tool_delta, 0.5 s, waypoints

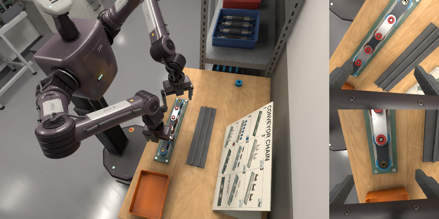R -117 807 413, 0 100 0, 95 0 -31, 110. L -27 718 575, -4 100 -5, 96 5 27, 110. Base. Camera 944, -10 80 59, 99 12 0

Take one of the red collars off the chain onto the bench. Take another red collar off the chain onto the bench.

R500500500 L519504529499500412500 B500500500
